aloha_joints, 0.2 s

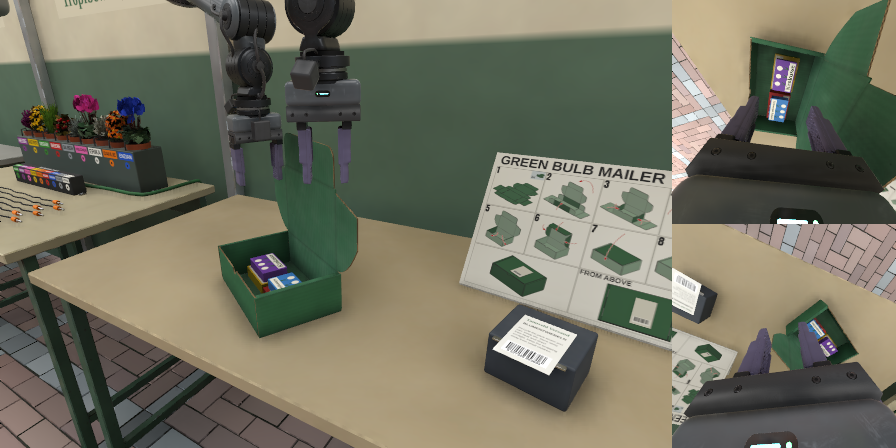R joints 95 37 -117 88 -66 5 69, 527 -259 315, 0 0 -100, -95 32 0, 40. L joints 80 10 -107 81 -70 -6 83, 468 26 247, 0 0 -100, 98 20 0, 68. Torso joints 658. Base. Camera 374 -795 458, 28 89 -37, 95 -31 -3
[1.403, 0.170, -1.874, 1.411, -1.216, -0.109, 1.447, 0.72, 1.663, 0.646, -2.045, 1.531, -1.160, 0.091, 1.209, 0.43, 0.658, 0.000, 0.000, 0.000]

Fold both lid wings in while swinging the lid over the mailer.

[1.407, 0.189, -1.873, 1.429, -1.219, -0.111, 1.445, 0.72, 1.660, 0.633, -2.046, 1.518, -1.157, 0.095, 1.194, 0.43, 0.658, 0.000, 0.000, 0.000]
